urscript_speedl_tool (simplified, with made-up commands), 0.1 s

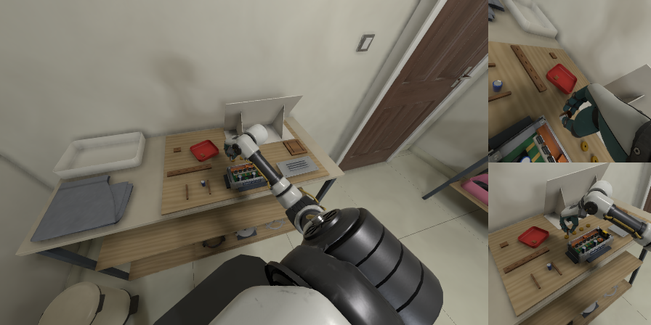R -50 549 557, -8 99 8, -69 -12 72, 9, tips 15 36 123, 23 59 125, 6 60 125, -10 43 56, -22 42 51. Base. Head -39 45. Camera 658, 1 73 68, 100 -2 0

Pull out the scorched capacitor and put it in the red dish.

speedl(in_tool([0.014, 0.232, 0.039, -0.27, -0.03, 0.14]), a=5)
rq_move(255)
set_thumb([0.000, 0.000, 0.000])
set_index([0.000, 0.000, 0.000])
set_middle([0.000, 0.000, 0.000])
set_ring([0.000, 0.000, 0.000])
set_little([0.000, 0.000, 0.000])
set_base([0.000, 0.000, 0.00])
set_head([0.00, 0.00])
